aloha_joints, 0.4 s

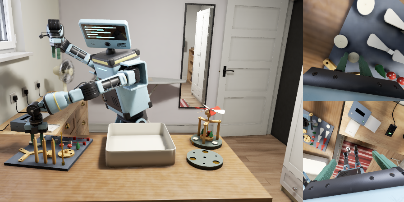R joints 137 28 -77 89 -61 115 -109, 412 -132 490, 0 0 -100, 0 -100 0, 110. L joints 99 17 -105 44 97 -71 93, 634 210 35, 1 0 -100, -91 42 0, 33. Torso joints 475. Base. Camera 864 1630 666, -56 -78 -27, -82 58 3
[1.720, 0.288, -1.841, 0.771, 1.690, -1.244, 1.621, 0.30, 2.398, 0.486, -1.349, 1.562, -1.062, 2.007, -1.899, 1.00, 0.475, 0.000, 0.000, 0.000]

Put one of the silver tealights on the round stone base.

[1.819, 0.372, -1.856, 0.934, 1.708, -1.293, 1.689, 0.28, 2.400, 0.485, -1.349, 1.562, -1.061, 2.007, -1.897, 1.00, 0.474, 0.000, 0.000, 0.000]
